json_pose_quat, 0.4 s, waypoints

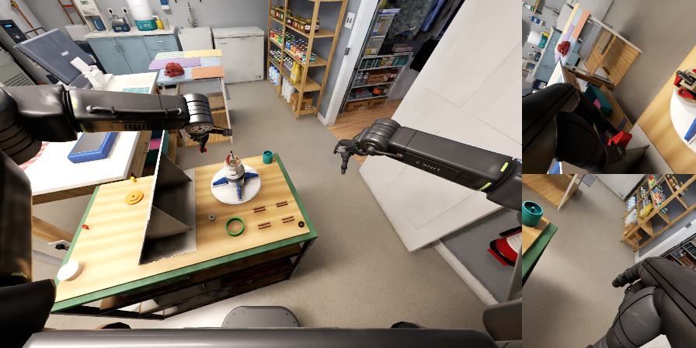R 575 -279 232, 0 0 -100, 100 0 0, 61, tips 13 -11 103, 12 89 104, 6 37 62, -8 34 56, -18 32 50. L 586 198 286, -5 26 -97, -98 -19 0, 2, tips 13 -28 104, 13 -48 105, 6 -37 55, -8 -35 50, -18 -34 45. Base. Head 0 49. Camera 133 0 668, 66 0 -75, 0 -100 0
{"right": {"position": [0.575, -0.279, 0.232], "rotation": [0.000, 0.708, 0.707, -0.001], "gripper": 0.061, "thumb": [0.013, -0.011, 0.103], "index": [0.012, 0.089, 0.104], "middle": [0.006, 0.037, 0.062], "ring": [-0.008, 0.034, 0.056], "little": [-0.018, 0.032, 0.050]}, "left": {"position": [0.586, 0.198, 0.286], "rotation": [0.083, -0.765, 0.631, 0.103], "gripper": 0.002, "thumb": [0.013, -0.028, 0.104], "index": [0.013, -0.048, 0.105], "middle": [0.006, -0.037, 0.055], "ring": [-0.008, -0.035, 0.050], "little": [-0.018, -0.034, 0.045]}, "base": [0.000, 0.000, 0.000], "head": [-0.002, 0.848]}

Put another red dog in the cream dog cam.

{"right": {"position": [0.575, -0.281, 0.232], "rotation": [-0.001, 0.707, 0.707, 0.000], "thumb": [0.012, -0.010, 0.103], "ring": [-0.008, 0.034, 0.055], "little": [-0.018, 0.032, 0.049]}, "left": {"position": [0.572, 0.158, 0.242], "rotation": [0.078, -0.807, 0.575, 0.106], "gripper": 0.001, "thumb": [0.013, -0.035, 0.103], "index": [0.014, -0.043, 0.103], "middle": [0.005, -0.037, 0.056], "ring": [-0.008, -0.034, 0.051], "little": [-0.017, -0.033, 0.047]}, "base": [0.000, 0.001, 0.000], "head": [0.000, 0.848]}
